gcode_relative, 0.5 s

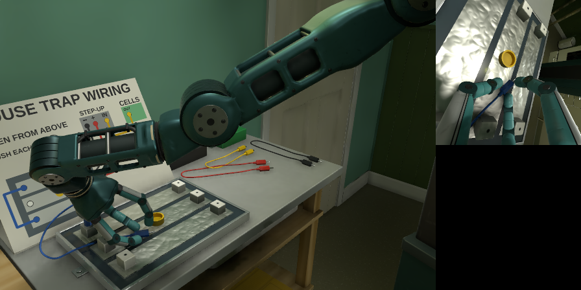R 339 354 44, -16 -63 -76, -94 -14 32, 28, tips 0 -20 152, 19 11 153, -20 12 153. Camera -305 535 510, 80 -45 -40, -50 -87 0

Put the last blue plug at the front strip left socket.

G91 G1 X0.0 Y0.0 Z0.0 A0.0 B0.0 C0.0 S15.6
M100 (thumb) 0.0 7.1 0.0
M100 (index) -6.6 -3.7 -0.3
